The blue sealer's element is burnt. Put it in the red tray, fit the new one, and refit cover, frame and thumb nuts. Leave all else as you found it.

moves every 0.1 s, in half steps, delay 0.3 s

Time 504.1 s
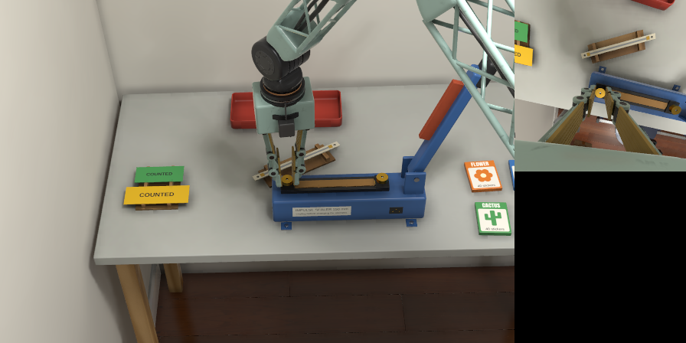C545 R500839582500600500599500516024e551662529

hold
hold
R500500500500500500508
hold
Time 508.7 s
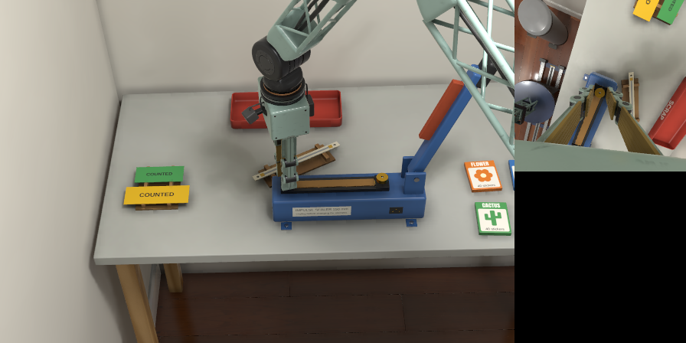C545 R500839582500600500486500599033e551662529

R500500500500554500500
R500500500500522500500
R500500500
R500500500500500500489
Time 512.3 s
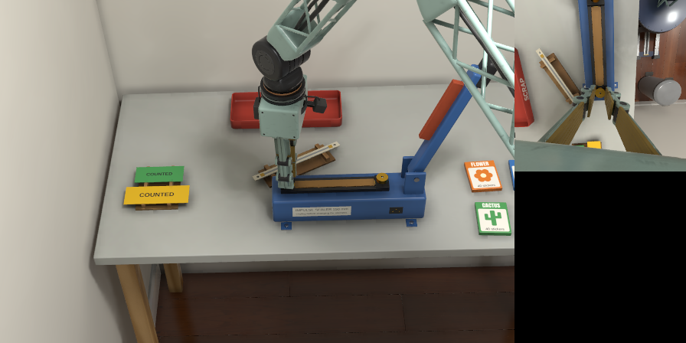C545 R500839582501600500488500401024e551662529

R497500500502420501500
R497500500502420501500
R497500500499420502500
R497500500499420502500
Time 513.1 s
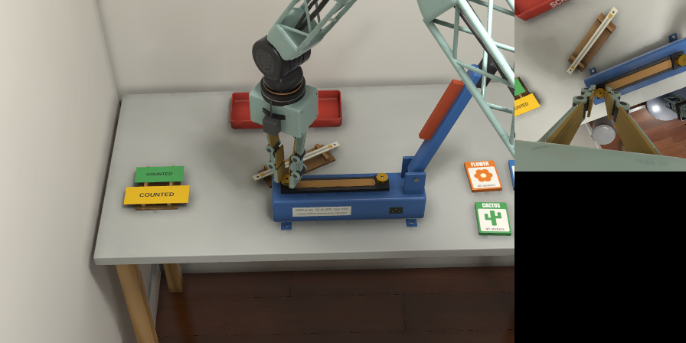C545 R500839582500600499589500455024e551662529

R497500500500422500500
R499500502502424501500
R499500502502450501500
hold
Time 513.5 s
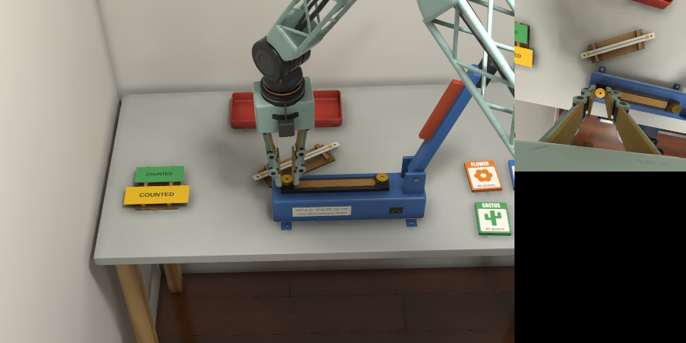C545 R500839582500600499599500515024e551663529

R497500500500498500500
hold
R499500502500502500508
hold
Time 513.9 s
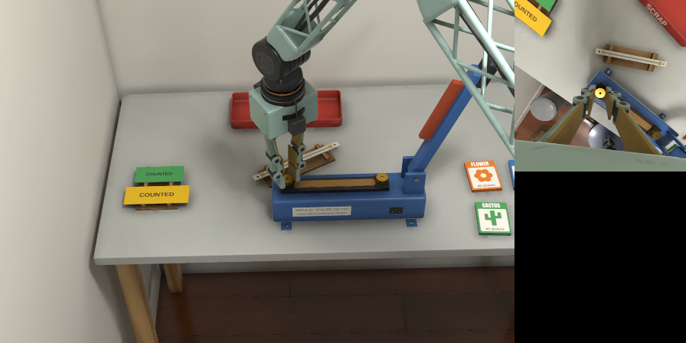C545 R500839582500600500587500550024e551662529

hold
hold
R500500500500504500500
R500500500500530500500
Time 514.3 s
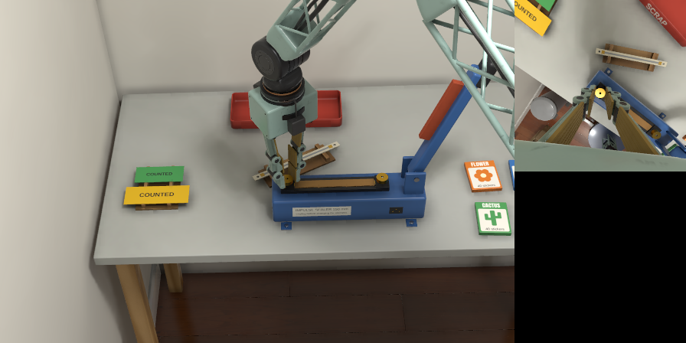C545 R500839583500600500587500550028e551662529

R500500500502562501500
R501500498502578501500
R501500498500580500500
R500500500500580500500
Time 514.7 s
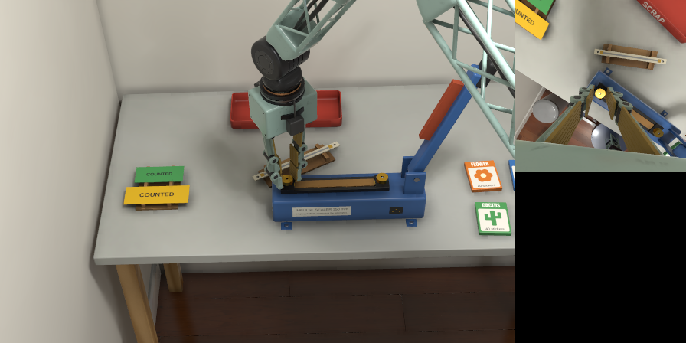C545 R500839583500600500591500541033e551662529

R500500500500580500500
R498500499500580500500
R499500502500580500500
R500500500500580500500
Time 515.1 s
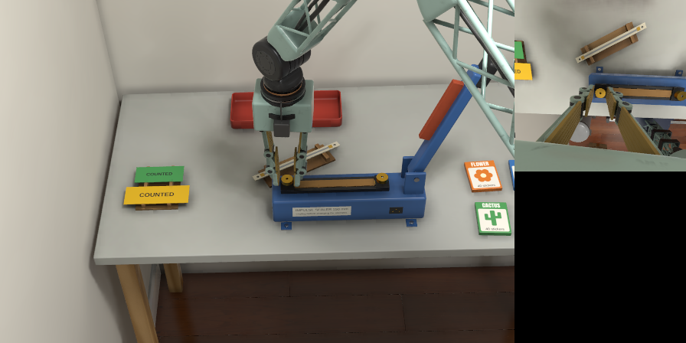C545 R500839583500600500598500481033e551662529

R500500500500580500500
R500500500500578500500
R500500500500580500500
R500500500500580500500
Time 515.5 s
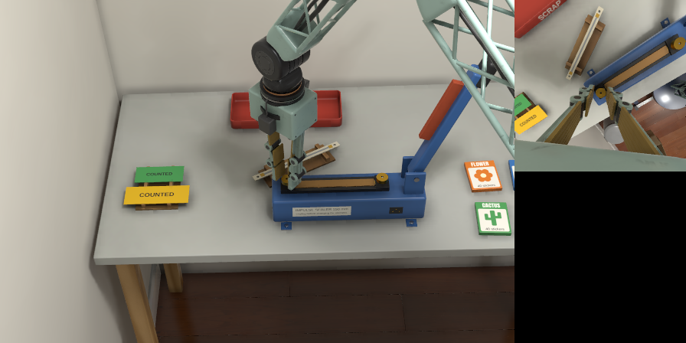C545 R500839583500600500569500428033e551662529

R500500500500580500500
R500500500500580500500
R500500500500580500500
R500500500500578500500
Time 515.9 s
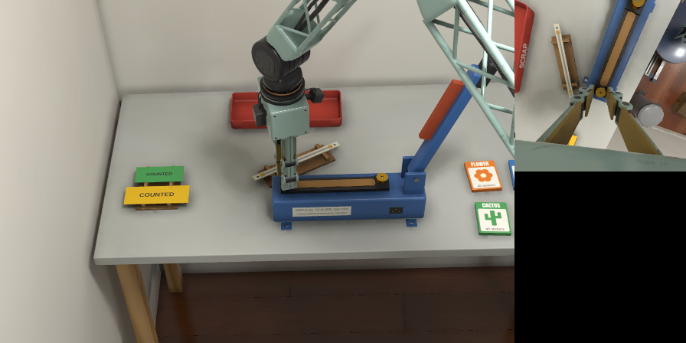C545 R500839582500600500514500401033e551662529

R500500500500578500500
R500500500502580501500
R500500500500580500500
R500500500500580500500
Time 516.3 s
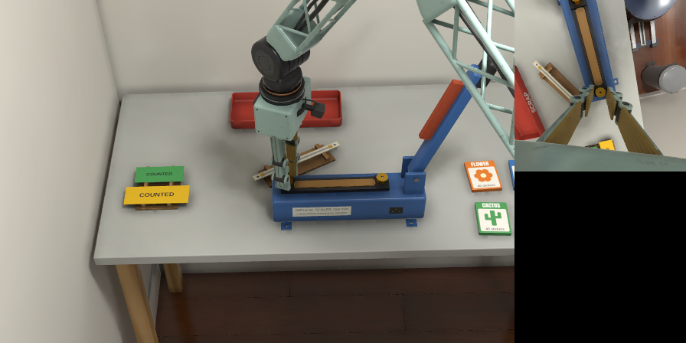C545 R500839583500600500455500411033e551662529

R500500500500580500500
R500500500500580500500
R500500500500560500500
R500500500500528500500
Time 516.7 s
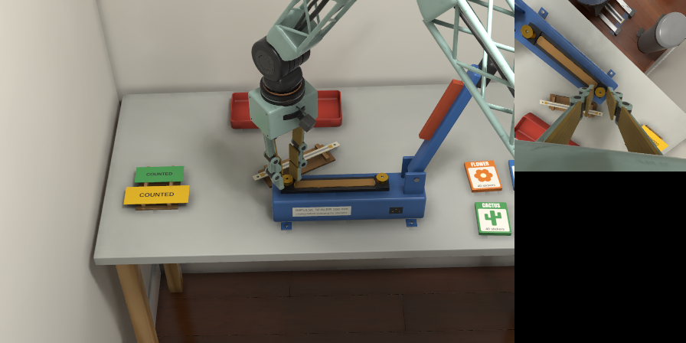C545 R500839583500600500411500454033e551662529

hold
hold
R500500500500498500489
hold
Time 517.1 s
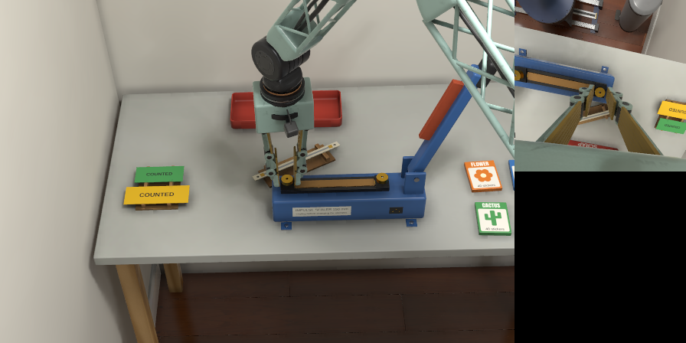C545 R500839582500600500400500496033e551662529

hold
hold
hold
hold
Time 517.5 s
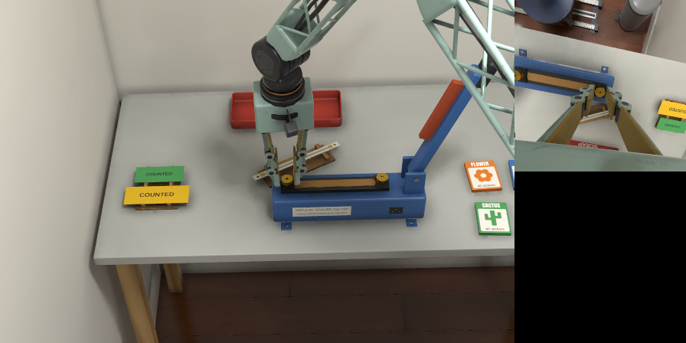C545 R500839583500600500400500495026e551662529

R498500499500482500500
R498500499500450500500
R498500499500426500500
R500500500500420500500
R500500500500420500500
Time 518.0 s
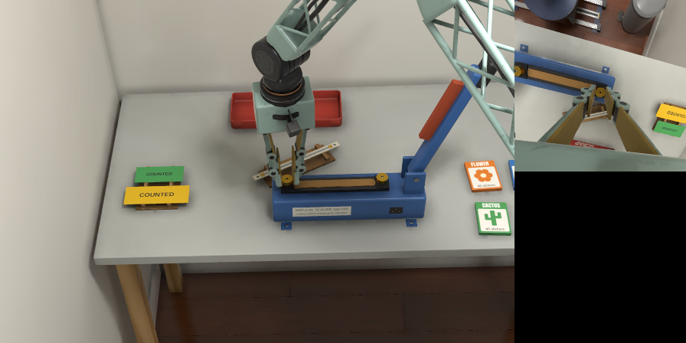C545 R500839583500600500401500485025e551662529

R500500500500420500500
R500500500500420500500
R500500500500420500500
R500500500500420500500
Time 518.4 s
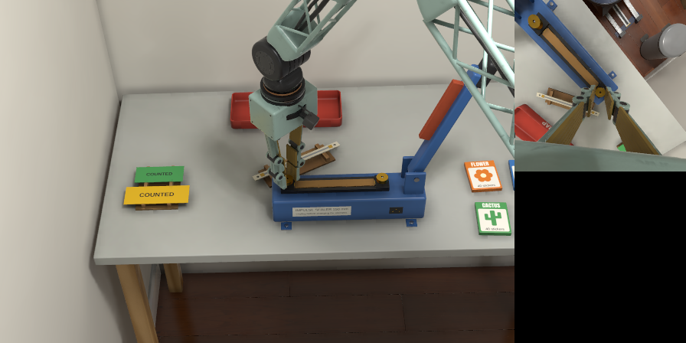C545 R500839582500600500428500431025e551662529

R500500500500420500500
R499500502500420500500
R499500502500420500500
R499500502500420500500
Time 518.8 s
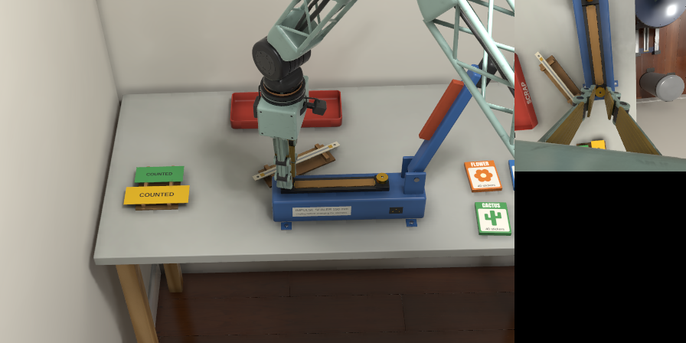C545 R500839582500600500482500402025e551662529

R500500503500420500500
R500500503501420498500
R500500503501420498500
R499500502502420501500
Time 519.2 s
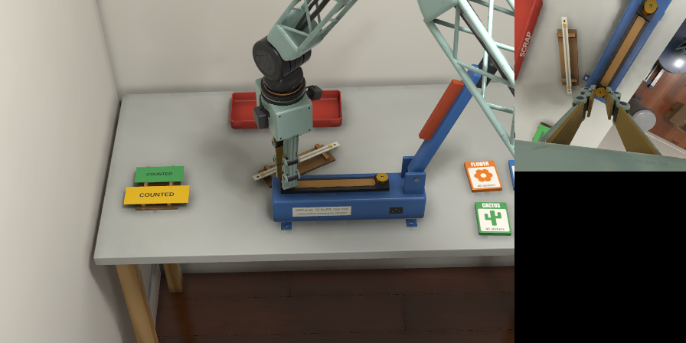C545 R500839582500600500542500409025e551662529

R499500502500420500500
R499500502500420500500
R499500502500420500500
R500500503502420501500
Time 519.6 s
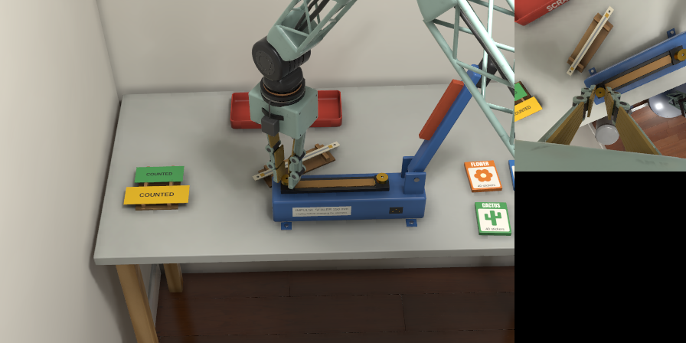C545 R500839582500600500587500450024e551662529

R499500502502422501500
R499500502500422500500
R497500503500428500500
R497500503500456500500
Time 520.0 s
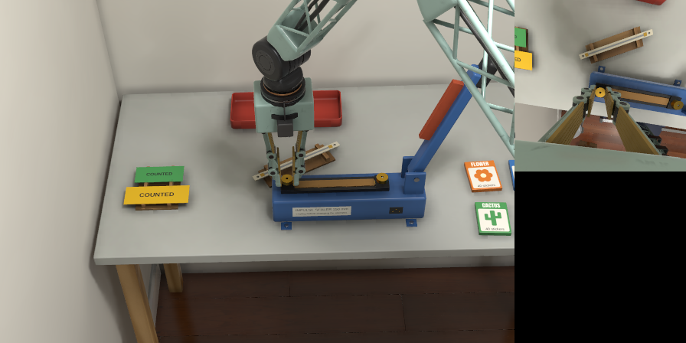C545 R500839582500600500599500510024e551662529

hold
hold
R499498502
R499490502
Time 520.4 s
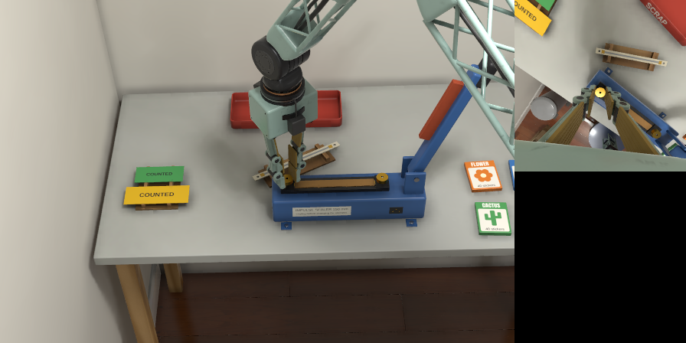C545 R500839582501600500587500550024e551662529

R499478502502502501500
R496470502502506501500
R492470501502514501500
R480474496500530500500
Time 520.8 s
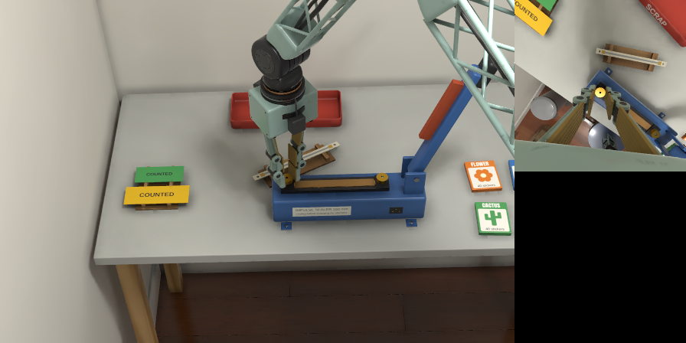C545 R500838582500600500587500550025e551662529

R464480493498548499500
R457490492498558499500
R458500493500562500500
R463506494502562501500
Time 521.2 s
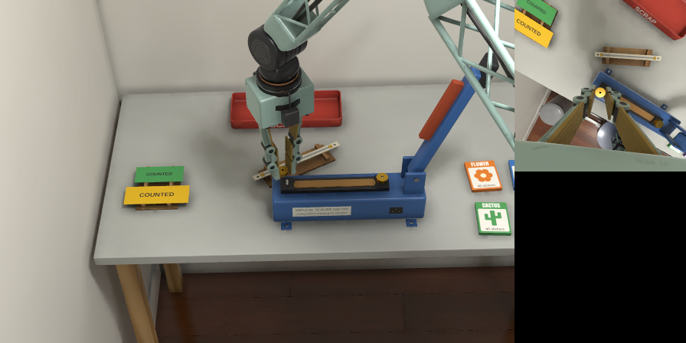C545 R498832582499600501592500539024e552659526

R465510494500564503500
R468514494500564503500
R471514497502564501500
R473516495502566501500
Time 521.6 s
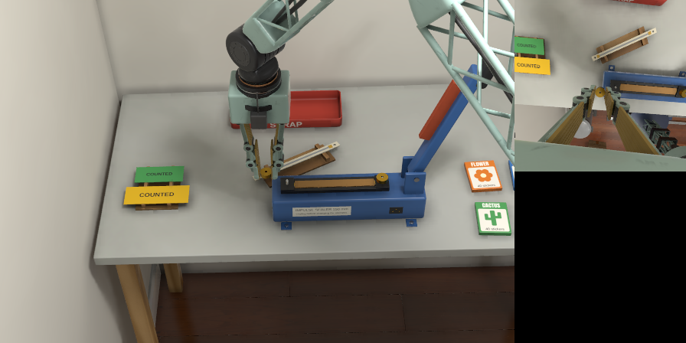C545 R488832580501600500599499487024e547661524

R475520495500566503500
R477524496500564503500
R479524497500564500500
R481526497500566500500
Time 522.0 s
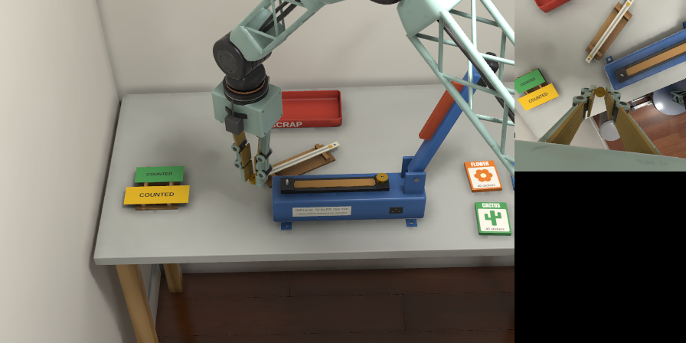C545 R481835579501600500580500440024e543665524

R484530497502566501500
R486532498500566503500
R486532498500568503500
R488536498502568501500
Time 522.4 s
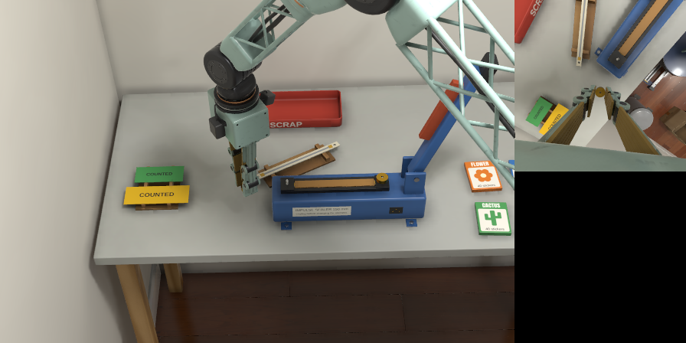C545 R477841579501600500542500409024e538670525

R490540497502566501500
R491542498502564501500
R496542499500560500500
R497540500500544500500
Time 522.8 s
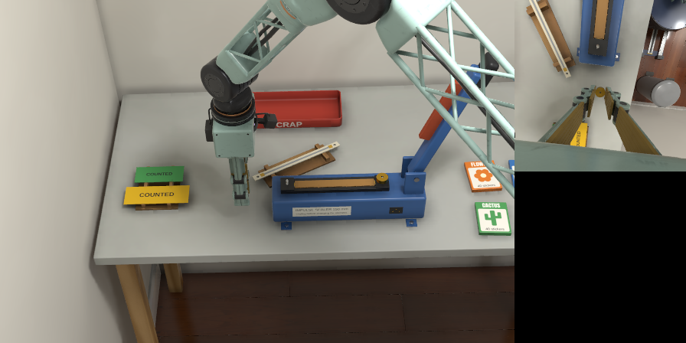C545 R474849578500600500491500400024e534675527

R499532502500528503500
R500526500500514503500
R501520498
R500510500
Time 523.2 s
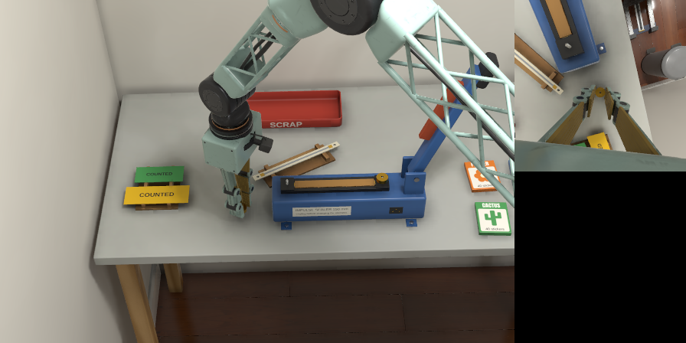C545 R473858578501600500453500412024e531682529

R500502500500500500517
hold
hold
hold
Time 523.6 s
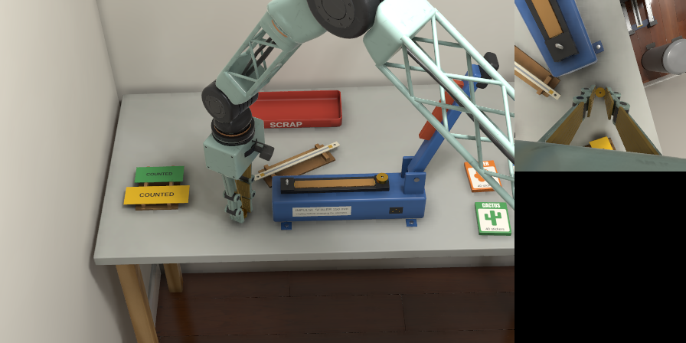C545 R473861578500600500450500414025e530684530

hold
hold
hold
hold
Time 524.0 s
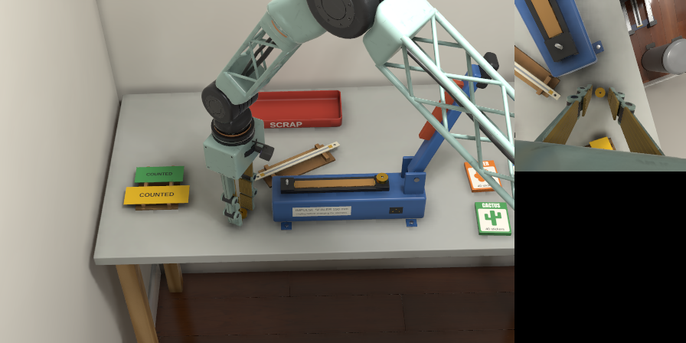C545 R473861578500600500450500414042e530684530

R500490500
R500476500500502500500
R500462500500508500500
R502452501500518500500
R507432501500538497500
R513412500498556499500
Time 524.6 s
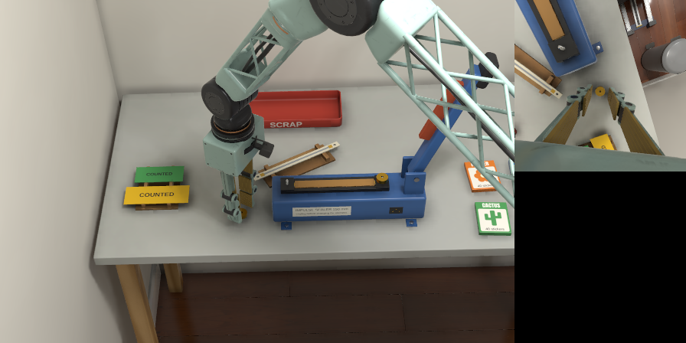C545 R473858578499600500448500414042e530682530

R521410500498564499500
R531420500498568499500
R538432501498572499500
R543438502498572499500
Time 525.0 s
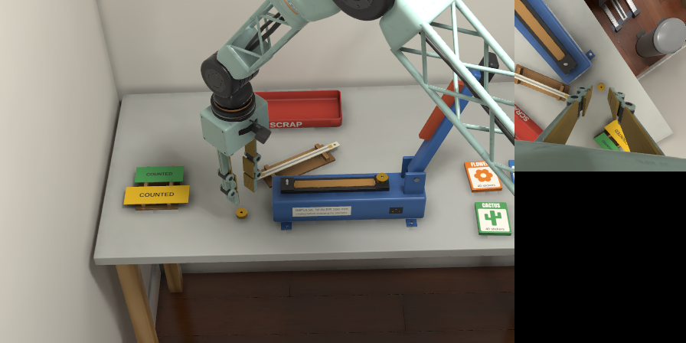C545 R475841578499600501423500436042e536673526

R550448503498570499500
R553456503500570497500
R556464503498570496500
R558472502497570497500
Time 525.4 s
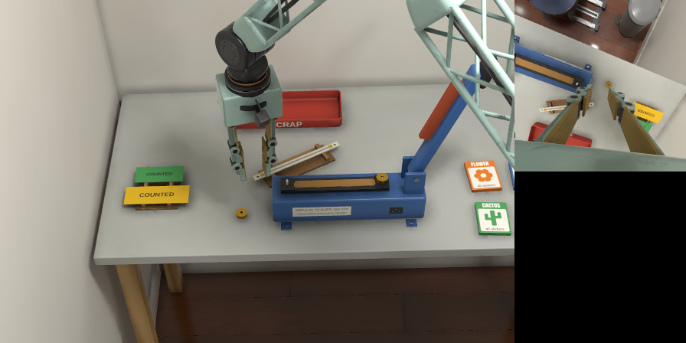C545 R484827578499600501401499485042e546660521

R563478504498570499500
R561482502500570497500
R561488502500570497500
R563494504500570497500
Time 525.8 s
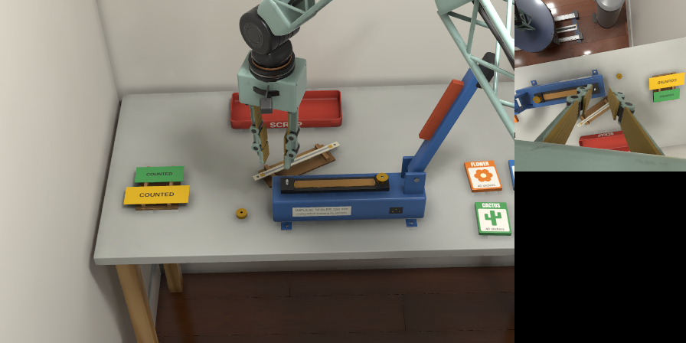C545 R497819579499600500408499538042e555652520

R566496503500570497500
R566502503500570497500
R566506503500570497500
R566508503500570497500
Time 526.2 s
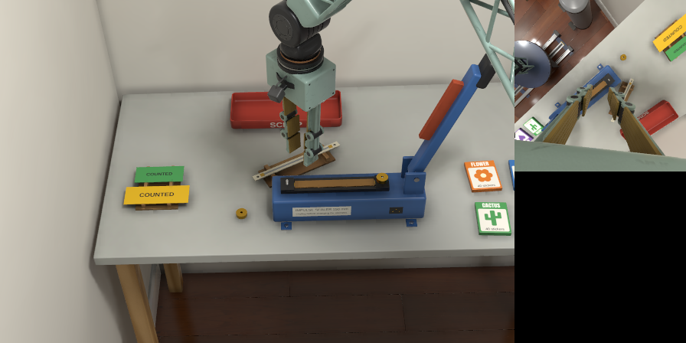C545 R511817580500600501441499581042e564646519

R568514503500570497500
R571518503500570497500
R574522503500570497500
R576528504501570498500
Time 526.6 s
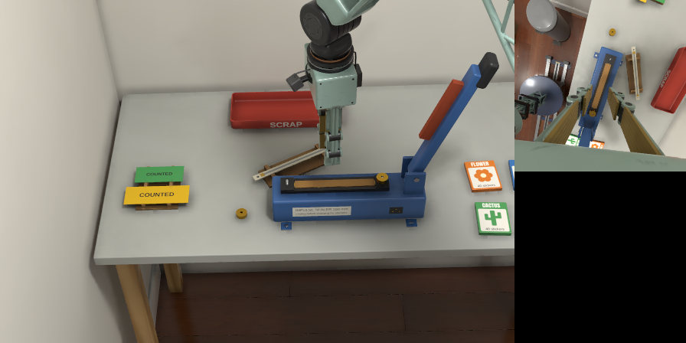C545 R525818580500600500491500600042e571643520

R578540504501570498500
R576550504500564497500
R554552504500548497500
R533548502501532498500
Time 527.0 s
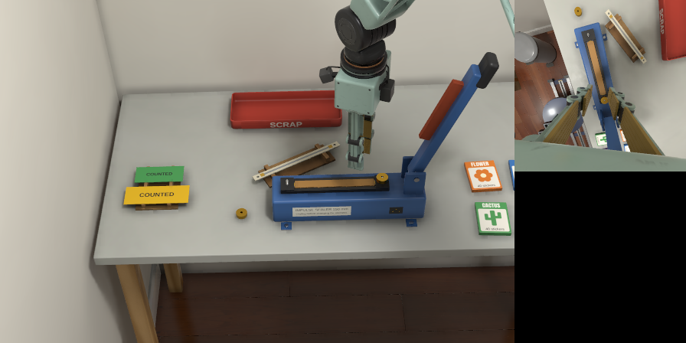C545 R542824581500600500544500590042e578642524

R513536500503516497500
R503528500
R498524499
R500520500
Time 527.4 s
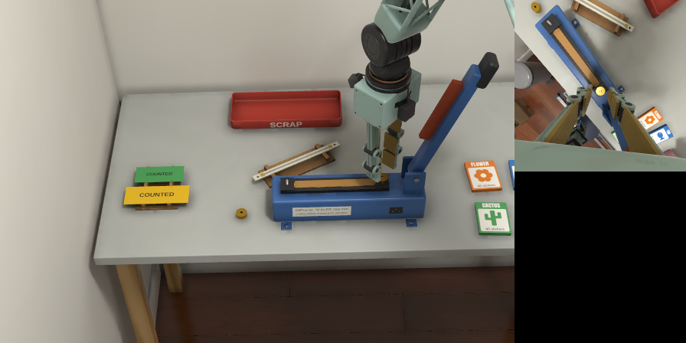C545 R552835582500600500571500570042e581646532

R500512500
hold
hold
hold
